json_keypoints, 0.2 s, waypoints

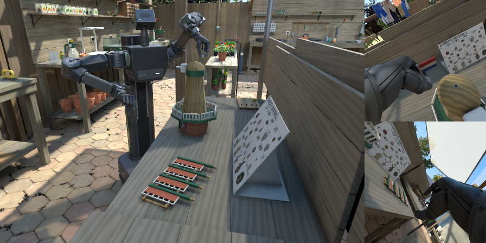R 537 -324 170, 72 -23 -66, 70 22 68, 28, tips 12 11 104, 13 68 105, 5 36 62, -8 34 55, -18 33 50. L 586 82 419, 24 -23 -94, -69 -72 -1, 5, tips 13 -28 104, 13 -53 105, 5 -38 52, -8 -35 47, -18 -35 43. Base. Camera 1639 -751 582, -77 51 -38, 55 83 0
{"right": {"points": [451.0, -297.0, 249.4, 520.4, -329.4, 153.9, 554.1, -318.7, 186.9], "thumb": [12.4, 11.2, 104.4], "index": [12.9, 67.8, 105.4], "middle": [5.5, 36.5, 62.2], "ring": [-8.4, 34.2, 55.2], "little": [-18.3, 33.0, 50.0]}, "left": {"points": [557.2, 109.2, 532.2, 577.9, 73.1, 419.0, 595.1, 91.0, 419.1], "thumb": [12.7, -27.7, 104.0], "index": [13.2, -52.5, 104.9], "middle": [5.4, -37.8, 52.4], "ring": [-8.0, -35.3, 46.8], "little": [-18.5, -35.2, 42.7]}, "base": [0.0, 0.0, 0.000]}

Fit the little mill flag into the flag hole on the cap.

{"right": {"points": [451.0, -297.1, 249.5, 520.5, -329.4, 154.0, 554.0, -318.7, 187.0], "thumb": [11.7, 10.9, 104.8], "index": [12.4, 68.3, 105.5], "middle": [5.5, 36.5, 62.3], "ring": [-8.5, 34.3, 54.8], "little": [-18.2, 33.0, 50.1]}, "left": {"points": [570.9, 58.7, 549.9, 593.8, 23.7, 437.0, 607.8, 38.1, 437.2], "thumb": [14.5, -40.8, 99.3], "index": [15.1, -40.0, 100.7], "middle": [5.4, -37.8, 52.3], "ring": [-8.6, -35.8, 46.7], "little": [-18.2, -35.3, 42.6]}, "base": [-0.1, 0.0, 0.000]}
